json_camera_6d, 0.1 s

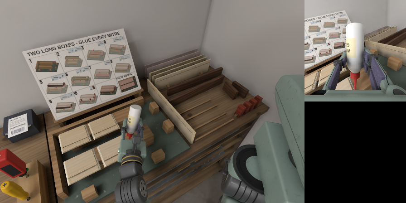R -75 86 643, -8 -63 77, 96 15 23, 40. Base. Camera 693, -1 -70 -71
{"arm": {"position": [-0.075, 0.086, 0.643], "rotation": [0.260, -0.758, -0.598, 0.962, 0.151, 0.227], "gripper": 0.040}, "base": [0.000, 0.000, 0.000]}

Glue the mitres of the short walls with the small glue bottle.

{"arm": {"position": [-0.066, 0.095, 0.633], "rotation": [0.260, -0.758, -0.597, 0.962, 0.153, 0.225], "gripper": 0.034}, "base": [0.000, 0.000, 0.000]}
